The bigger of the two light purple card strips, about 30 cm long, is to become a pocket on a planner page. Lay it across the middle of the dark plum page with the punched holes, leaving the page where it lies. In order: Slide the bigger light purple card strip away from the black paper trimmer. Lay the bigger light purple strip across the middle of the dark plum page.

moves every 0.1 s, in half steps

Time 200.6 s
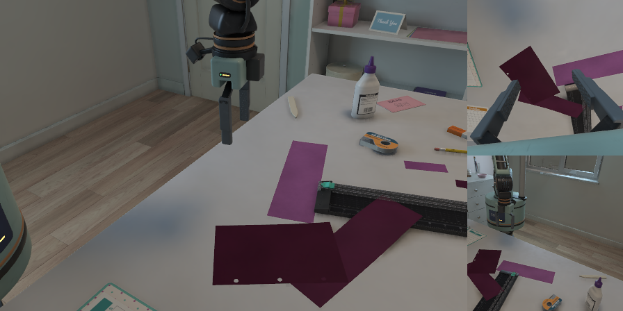C531 R498577401500600500533500594080e428458378

R500500500500500500460
R503504505502504498460
R512510511503508495460
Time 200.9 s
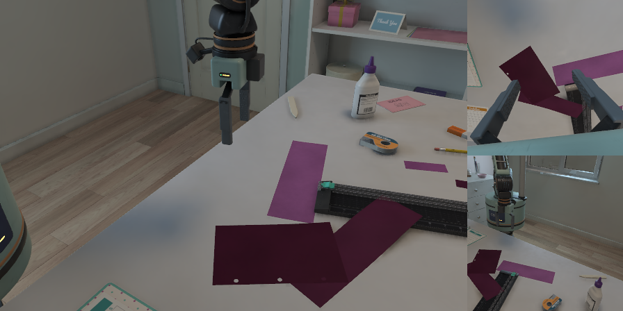C531 R498577402500600500533500594080e428458378

R524520521508518489500
R538530534511526484460
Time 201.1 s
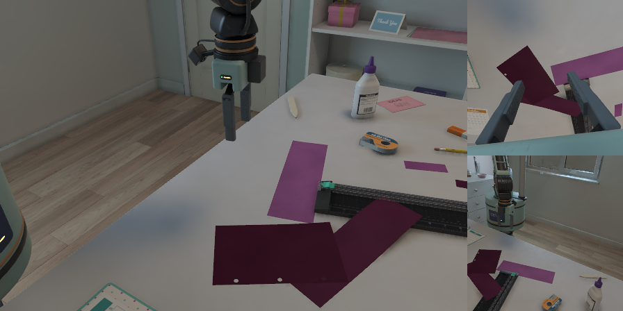C531 R499579403502600502536498593051e429459378

R548540545517534479473
R555544548517538477500
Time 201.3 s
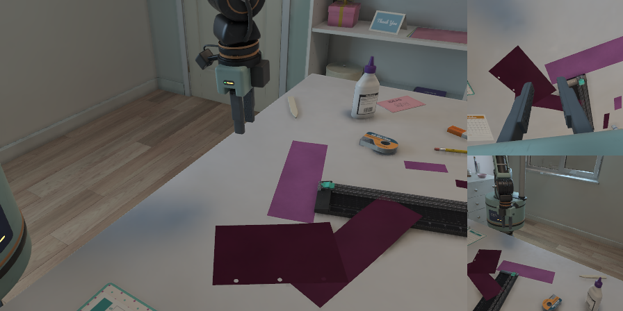C531 R503581406507600505544492589024e430460379

R557546551519540475500
R559546549519542475500
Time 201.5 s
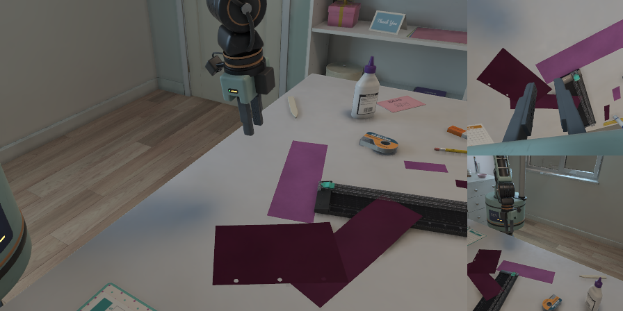C531 R507585410514599509553485584024e432463382

R559546549520542473500
R559544549518542473500
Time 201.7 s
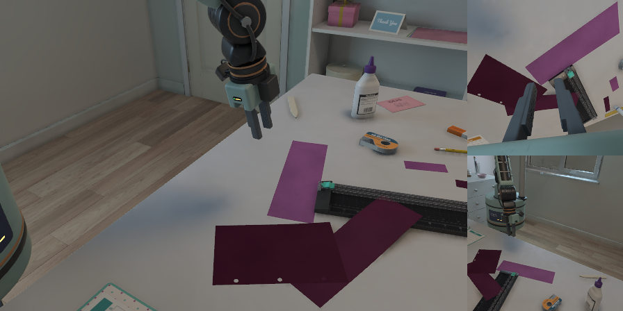C531 R512589414522597512561477576024e434465384

R557544549518542473500
R558544547517540475500
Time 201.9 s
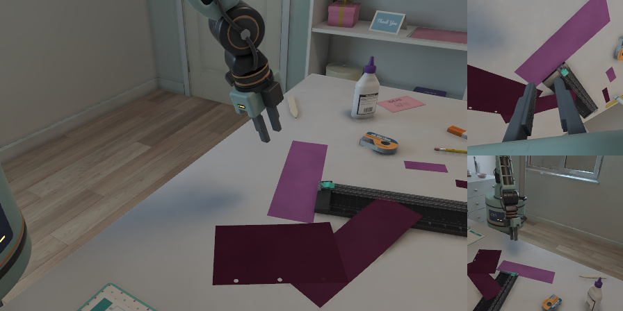C531 R517593418531594513567469567024e436468388

R556546544519540475500
R557548542519540475500
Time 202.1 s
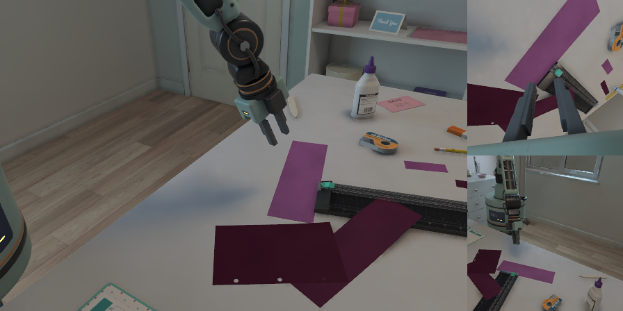C531 R521596421538591514572461558024e438471393

R557548542520542473500
R555550542518542473500
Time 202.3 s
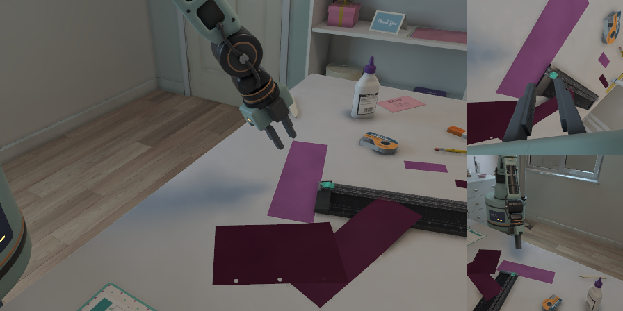C531 R526600425546588514575453547024e440475398

R553552542517542475500
R553552540517540475500
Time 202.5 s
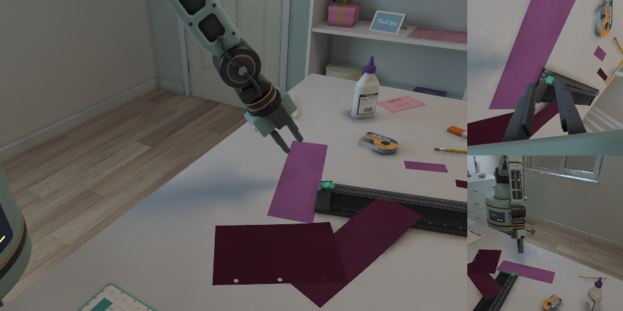C531 R530605428553584513576446536024e441480406

R552554537517540475500
R548556534517540475500
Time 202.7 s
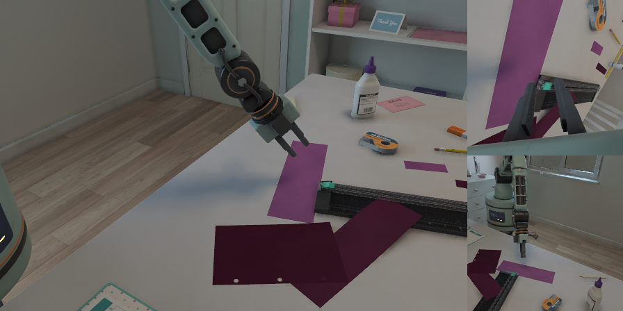C531 R535609431560579511576440525024e442486413

R541552531517536477500
R532542525512528480500
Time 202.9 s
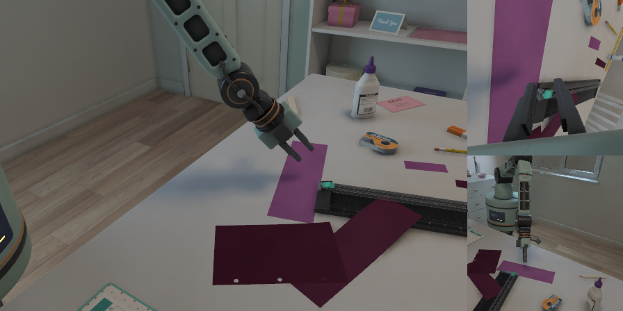C531 R538613434566575508574434513024e442493420

R521528515509518488500
R511516508504510493500
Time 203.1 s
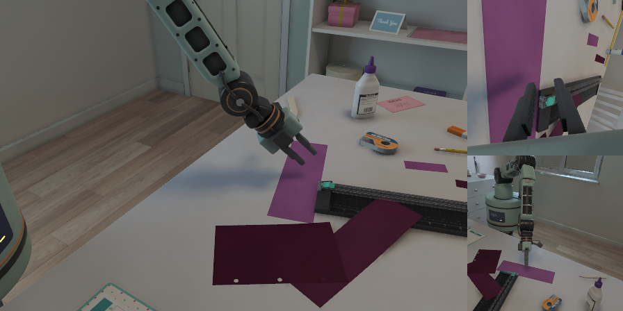C531 R540616435569572506571430507024e442498424

hold
hold
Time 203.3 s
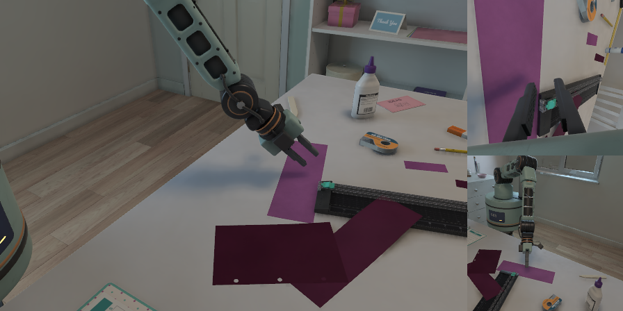C531 R542617436570571505571429505024e442499425

R496498499
hold
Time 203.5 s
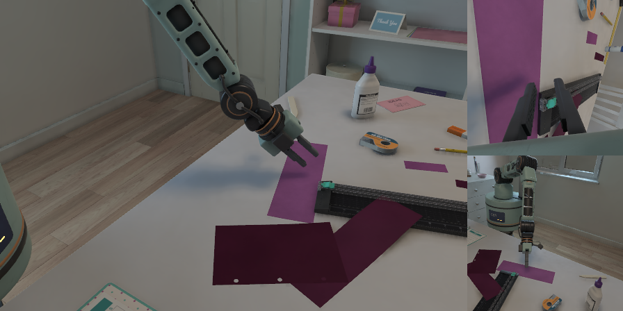C531 R541617435571571504570429505024e442499426

hold
R499512504
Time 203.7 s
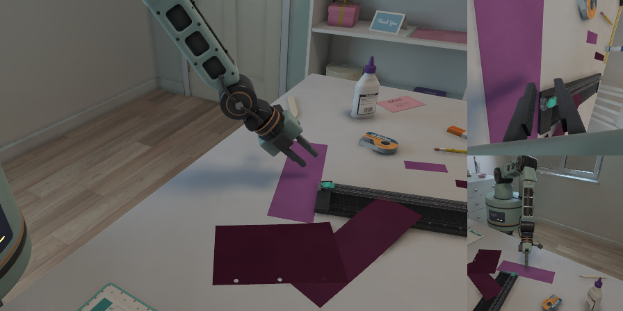C531 R541617435571571504571429505024e442499426

R499526504
R497538504
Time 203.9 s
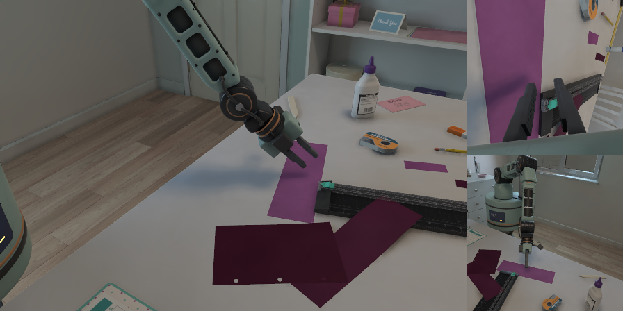C531 R541619436571571505571429505024e442500426

R500540500
R503536495
